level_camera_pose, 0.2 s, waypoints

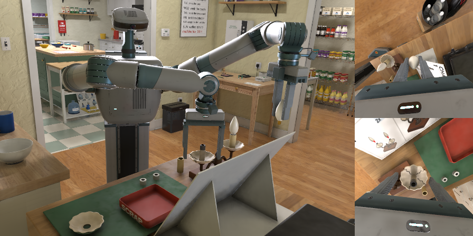R 105 457 989, 0 100 0, -100 0 -5, 108. L 355 289 969, 0 100 0, 43 0 -90, 34. Base. Camera 1473, 1 31 95, 100 -4 0
R526614497500600500400500495108 L589572492500600500543500410034 B500500500

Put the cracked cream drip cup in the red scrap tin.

R526616497499600500400499495109 L589572492500600500543500409032 B501499500
